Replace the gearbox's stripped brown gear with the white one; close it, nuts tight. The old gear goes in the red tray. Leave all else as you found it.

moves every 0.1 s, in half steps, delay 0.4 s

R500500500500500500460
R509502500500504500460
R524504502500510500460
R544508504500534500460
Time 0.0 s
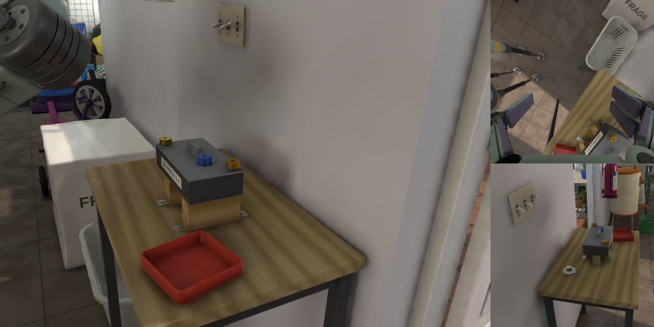C523 R377542459497599510551492586120e429519388

R561514507497570501460
R568514506497596501460
R568512506498602499460e478476467
R569514505497606501467e496498491
R566516505497606501500e503504499
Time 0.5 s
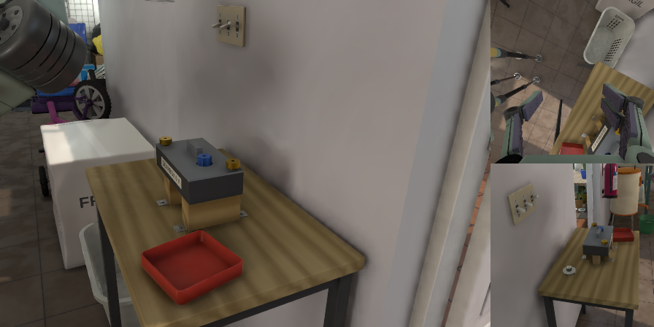C523 R386544460500600510573494568088e427518382

R566514505497610501500e500500500
R562512505499608502500e501502503
R563512506499608502500e509512508
R566514505499608502500e504506505
R563514506502606501500e503504502
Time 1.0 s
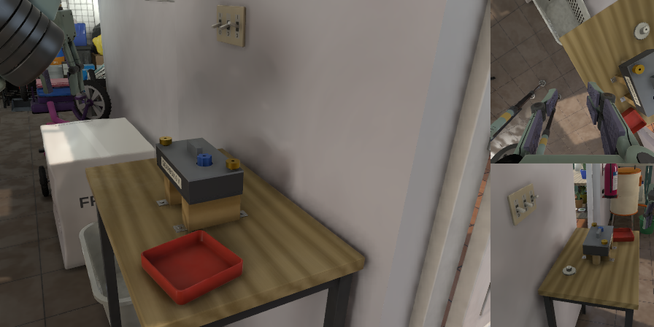C523 R404548462506600503596495474046e425515378

R563512506502608501500e500500500
R565514507502608501500e504504505
R563516506502606501500e509512505
R563516506502608501500e509512505
R565516507503610499500e502502504
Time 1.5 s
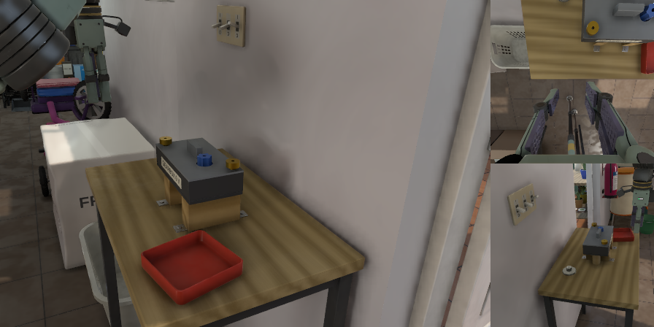C523 R422551464503600498527497404046e426516379

R563516506503606499500e507510504
R562518505503606499500e504506505
R563524506503594499500e500498504
R561526507502568497500e499498506
R545526505502542497500
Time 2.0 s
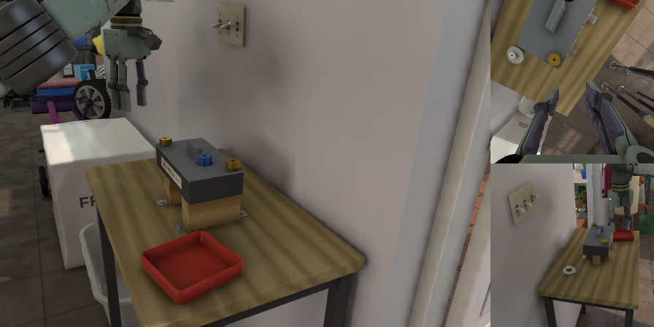C523 R440556465499600498432498427046e428519380

R520524502501516498500
R504516500
hold
hold
hold
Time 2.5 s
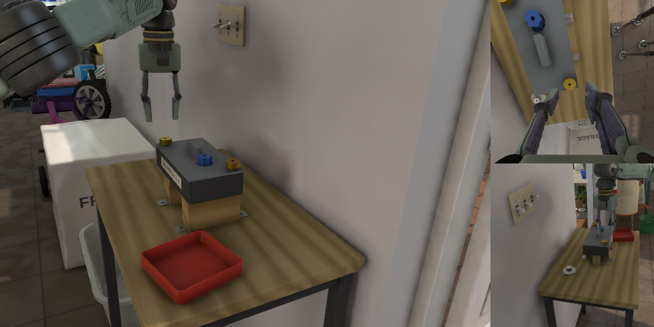C523 R453563467499600500403499475046e429520382

hold
R500508500500504500500
R503518499500510500500
R503528499500516500500
R503532499500518500500
R503534499500514500500
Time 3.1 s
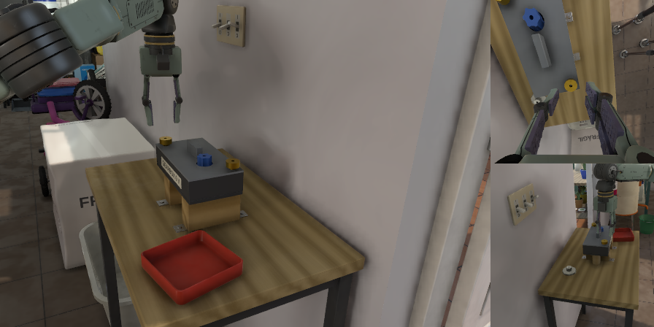C523 R453564467500600500403500476046e429520382

R502532501500510500500
R502528501
R500520500
R500512500
hold
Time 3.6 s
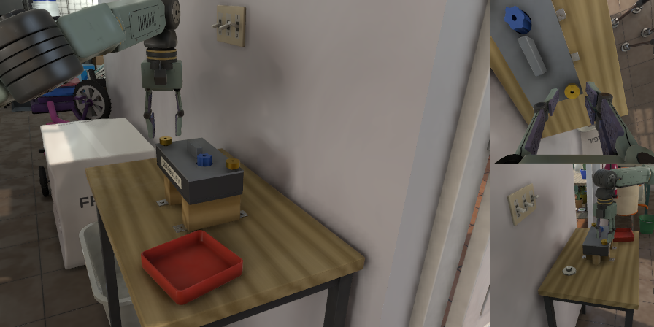C523 R454573466500600500401500489046e430522380

hold
R500500500500500500472
hold
hold
hold
hold
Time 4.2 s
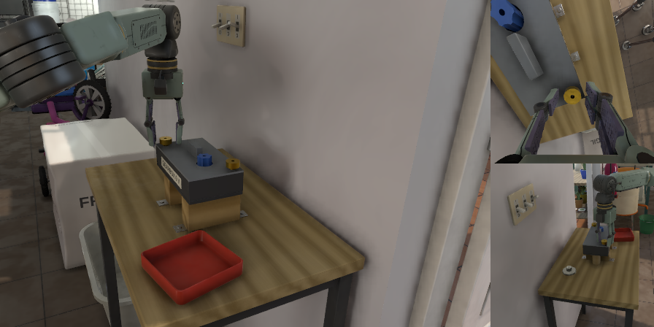C523 R454576467500600500401500489046e430523380

hold
hold
hold
hold
hold
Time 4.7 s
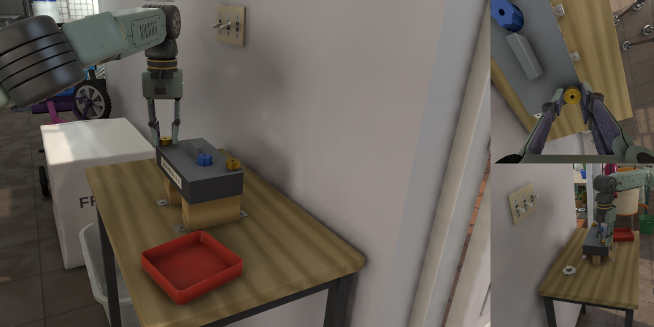C523 R454576467500600500401500489028e430523380

R500498500500450500500
R500498500500400500500
R500498500500384500500
R500498500500382500500
R500498500500384500500e515538502
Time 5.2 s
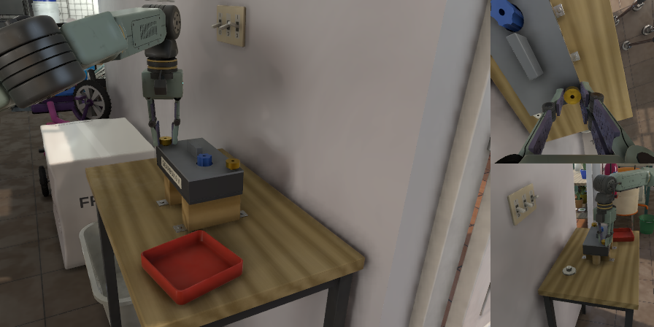C523 R454576467500600500403500474027e431525380

R498498499500382500500
R498498499500382500500
R498498499500380500500e504512500
R499498497500384500500e500498500
R499498497500382500500
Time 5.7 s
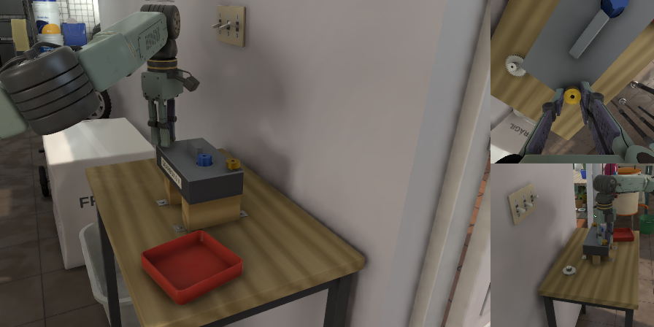C523 R454576467500600500480500402027e435534381

R499498497500380500500e500500500
R499498497500384500500e498496499
R499498497500382500500
R501498498500380500500e498494499
R501498498498382499500
